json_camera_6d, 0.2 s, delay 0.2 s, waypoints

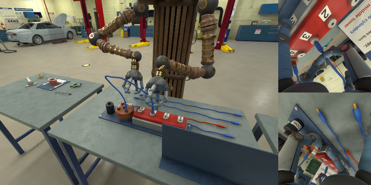R -53 9 951, -11 99 0, 97 11 -23, 27, tips 0 -23 163, 146 0 157, 0 23 163, -140 0 163. L 77 82 722, -23 95 -21, 93 15 -34, 0, tips 0 9 163, 123 0 174, 0 -9 163, -127 0 171. Base. Camera 592, -2 -86 -51
{"right": {"position": [-0.053, 0.009, 0.951], "rotation": [0.226, 0.023, 0.974, 0.968, 0.110, -0.228], "gripper": 0.027, "thumb": [0.000, -0.023, 0.163], "index": [0.146, 0.000, 0.157], "middle": [0.000, 0.023, 0.163], "ring": [-0.140, 0.000, 0.163]}, "left": {"position": [0.077, 0.082, 0.722], "rotation": [0.290, 0.274, 0.917, 0.929, 0.147, -0.338], "gripper": 0.000, "thumb": [0.000, 0.009, 0.163], "index": [0.123, 0.000, 0.174], "middle": [0.000, -0.009, 0.163], "ring": [-0.127, 0.000, 0.171]}, "base": [0.000, 0.000, 0.000]}

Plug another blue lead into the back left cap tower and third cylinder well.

{"right": {"position": [-0.053, 0.010, 0.951], "rotation": [0.226, 0.023, 0.974, 0.968, 0.110, -0.227], "gripper": 0.026, "thumb": [0.000, -0.023, 0.163], "index": [0.145, 0.000, 0.158], "middle": [0.000, 0.023, 0.163], "ring": [-0.146, 0.000, 0.157]}, "left": {"position": [0.078, 0.094, 0.731], "rotation": [0.292, 0.272, 0.917, 0.929, 0.147, -0.339], "gripper": 0.000, "thumb": [0.000, -0.011, 0.146], "index": [0.117, 0.000, 0.177], "middle": [0.000, 0.019, 0.136], "ring": [-0.116, 0.000, 0.176]}, "base": [0.000, 0.000, 0.000]}
